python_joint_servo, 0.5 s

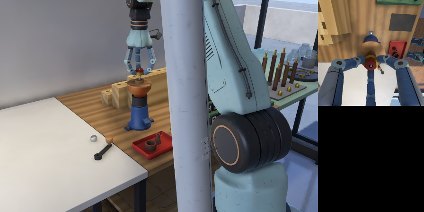R joints 14 21 77 2 71 -167, 515 -131 226, 0 -1 -100, -88 47 0, 32, tips 0 -24 146, 20 12 146, -21 11 145. Torso joints 190. Base. Camera -306 468 552, 69 -59 -42, -64 -77 3
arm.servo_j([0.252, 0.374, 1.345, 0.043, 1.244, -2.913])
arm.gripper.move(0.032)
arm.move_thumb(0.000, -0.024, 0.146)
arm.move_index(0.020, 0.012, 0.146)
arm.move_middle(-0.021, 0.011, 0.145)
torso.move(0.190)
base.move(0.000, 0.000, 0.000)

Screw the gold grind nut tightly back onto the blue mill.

arm.servo_j([0.251, 0.382, 1.365, 0.043, 1.216, -2.913])
arm.gripper.move(0.017)
arm.move_thumb(0.000, -0.016, 0.142)
arm.move_index(0.008, 0.005, 0.140)
arm.move_middle(-0.009, 0.005, 0.140)
